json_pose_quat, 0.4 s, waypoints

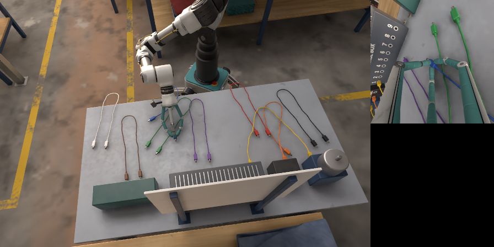R 168 -723 14, 42 -57 -71, -42 57 -71, 10, tips 0 -10 198, 11 4 199, -11 4 199. Base. Camera 506 -1121 1039, -27 40 -87, 88 47 -6
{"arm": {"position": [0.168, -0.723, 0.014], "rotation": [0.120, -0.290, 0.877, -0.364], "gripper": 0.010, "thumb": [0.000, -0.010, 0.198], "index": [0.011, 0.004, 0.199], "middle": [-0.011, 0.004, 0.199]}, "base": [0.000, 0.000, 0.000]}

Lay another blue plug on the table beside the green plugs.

{"arm": {"position": [0.161, -0.725, 0.034], "rotation": [0.107, -0.253, 0.884, -0.378], "gripper": 0.011, "thumb": [0.000, 0.005, 0.193], "index": [-0.014, -0.007, 0.188], "middle": [0.013, -0.007, 0.188]}}
